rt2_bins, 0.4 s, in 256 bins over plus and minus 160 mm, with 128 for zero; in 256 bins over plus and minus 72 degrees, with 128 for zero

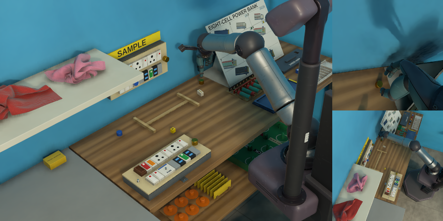R 768 -54 65, 0 0 -100, 87 -50 0, 37, tips 15 20 125, 24 72 125, 7 73 125, -10 40 66, -22 39 59. Base. Camera -785 955 1148, 73 -38 -57, -50 -87 -5

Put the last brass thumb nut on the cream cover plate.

0 128 128 104 128 127 128 155 128 128 128 128 128 128 128 128 128 128 128 128 128 128 128 128 128 128
